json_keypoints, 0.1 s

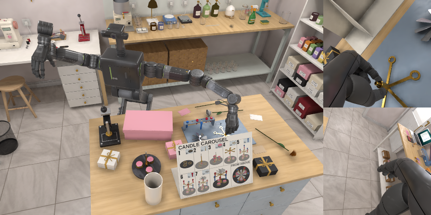R 480 -248 454, 0 0 -100, 100 0 0, 96, tips 15 -12 123, 21 106 124, 4 106 125, -13 107 122, -28 104 102. L 320 801 43, 0 0 -100, -100 -9 0, 4, tips 15 -32 125, 16 -59 126, 6 -44 74, -10 -40 66, -21 -39 59. Base. Camera 1431 575 1186, -73 -14 -67, -21 98 2
{"right": {"points": [479.7, -247.7, 574.3, 421.9, -247.7, 454.2, 537.9, -247.7, 454.5], "thumb": [14.9, -12.0, 123.1], "index": [21.1, 105.6, 124.2], "middle": [3.9, 106.3, 125.3], "ring": [-12.5, 106.7, 121.6], "little": [-28.2, 104.3, 102.2]}, "left": {"points": [319.6, 801.3, 163.2, 307.9, 800.2, 43.2, 331.8, 802.3, 43.3], "thumb": [15.1, -32.3, 124.9], "index": [15.6, -58.9, 126.2], "middle": [6.3, -43.6, 74.4], "ring": [-10.1, -40.4, 66.2], "little": [-21.0, -38.9, 59.3]}, "base": [0.0, 0.0, 0.000]}

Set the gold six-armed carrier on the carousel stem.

{"right": {"points": [479.8, -247.3, 574.3, 422.1, -247.3, 454.2, 538.1, -247.3, 454.5]}, "left": {"points": [321.1, 799.4, 173.5, 311.4, 798.4, 53.5, 331.3, 800.1, 53.6], "thumb": [16.1, -45.3, 120.9], "index": [17.6, -44.9, 121.2], "middle": [6.3, -43.6, 71.5], "ring": [-10.1, -40.4, 63.3], "little": [-21.0, -38.9, 56.3]}}
